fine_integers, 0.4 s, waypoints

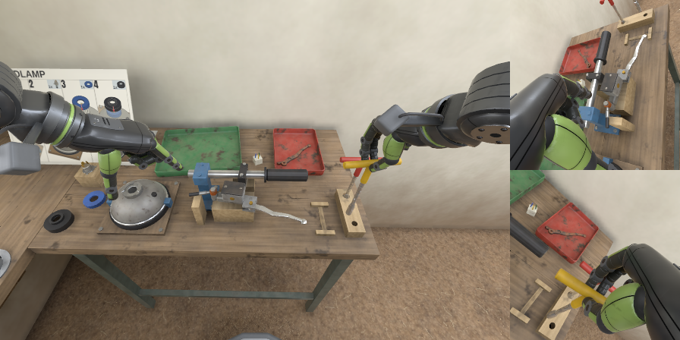R 414 -227 1034, 1 0 -100, 100 10 1, 9, tips 17 40 122, 23 64 124, 4 64 123, -10 40 67, -22 39 60. L 373 193 1037, 1 0 -100, -57 82 -1, 72, tips 15 12 123, 16 -106 124, 7 -43 75, -10 -40 66, -22 -39 59. Base. Head 0 47. Camera 101 0 1354, 68 0 -73, 0 -100 0
41366,-22671,103390,21017,23197,149,868,1729,4023,12158,2265,6395,12439,433,6387,12279,-986,4018,6655,-2157,3918,6000,37267,19300,103738,-9281,29920,-80,7193,1528,1244,12285,1569,-10575,12373,660,-4323,7460,-1006,-3995,6595,-2170,-3938,5945,0,0,0,9,8219

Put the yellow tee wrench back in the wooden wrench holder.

41054,-25668,100012,22293,22012,185,0,1797,5389,11570,2188,5631,12209,459,5685,11979,-986,4018,6662,-2140,3920,6009,37245,19269,103723,-9279,29916,-70,7197,1545,1201,12255,1564,-10538,12368,661,-4325,7470,-1010,-3987,6594,-2143,-3944,5879,0,-10,-1,15,8219
